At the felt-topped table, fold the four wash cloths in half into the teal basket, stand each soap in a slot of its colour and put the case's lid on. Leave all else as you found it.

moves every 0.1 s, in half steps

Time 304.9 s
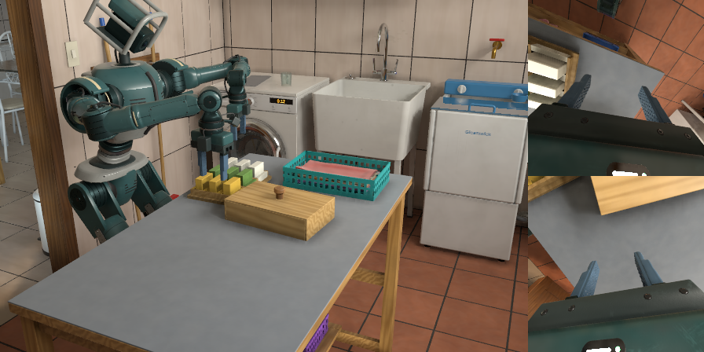C520 R460630608500600501585500447060e387590607 L471643750500600500532500595081e470590825

R512502504501512497500
R520502509501518494500
R524502511501524494500
R529504512500528493500
R532504513502532492500
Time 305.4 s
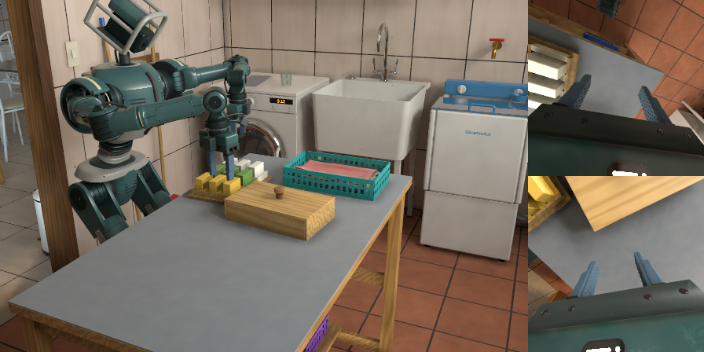C520 R466631610504600501574497432060e390591609 L471643750500600500532500595081e470590825

R535504514502532492500
R535504514502532492500
R533504515502532492500
R532504513502534492500
R534504512502534492500
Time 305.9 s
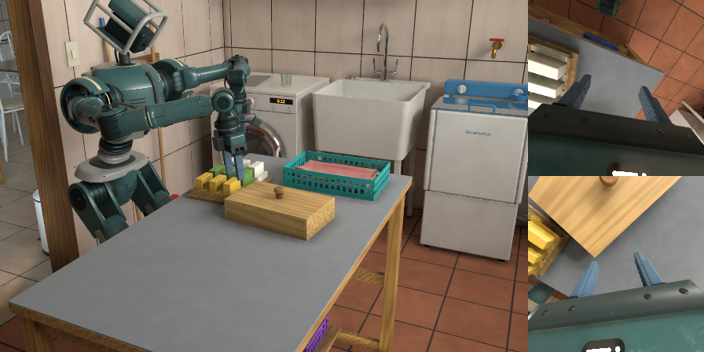C520 R476632614513599500546494411060e395592612 L471643750500600500532500595081e470590825

R534504512502532492500
R532504513501532490500
R531502511501532490500
R532502513502532492500
R534504512502532492500
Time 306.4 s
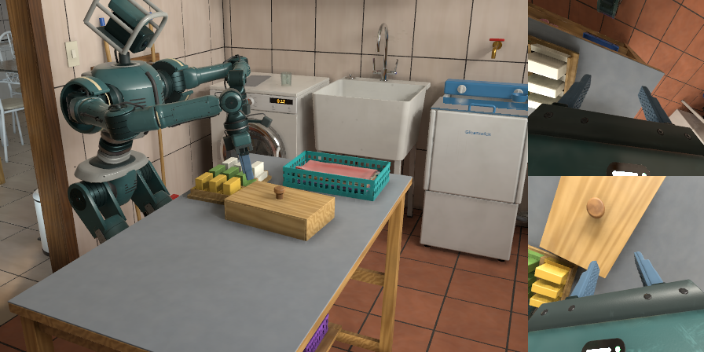C520 R485633618520598497516493401060e400592615 L471643750500600500532500595081e470590825

R534504512500532493500
R532504510500532493500
R532502513502532492500
R531502511502534492500
R534502512502532492500
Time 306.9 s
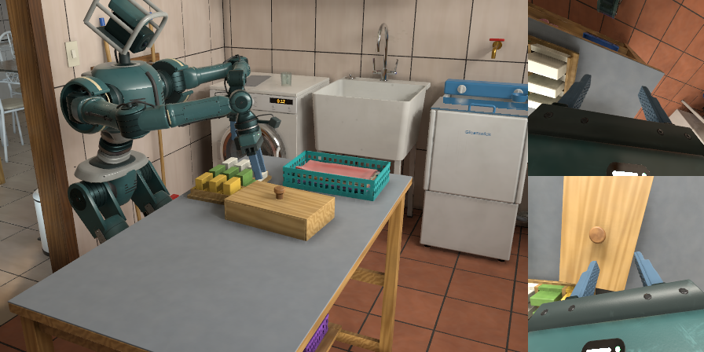C520 R494634621525596491484495401060e406593620 L471643750500600500532500595081e470590825

R532504510502532492500
R531504511501532490500
R531502511501532490500
R528502511500530493500
R527502509501526494500
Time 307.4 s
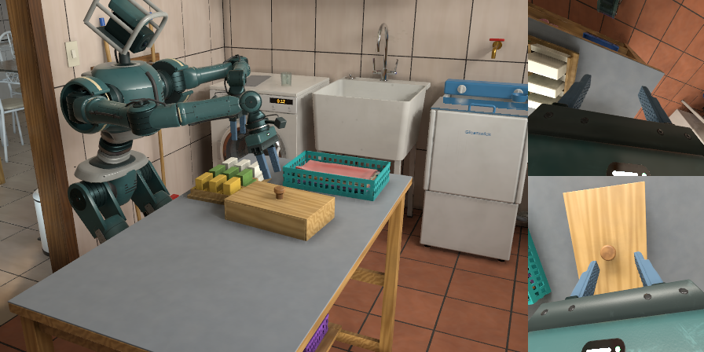C520 R503635624528595484456498410060e412593627 L471643750500600500532500595081e470590825

R521502508501520494500
R513500506500514496500
R507500503501508497500
hold
R499500498500500500500
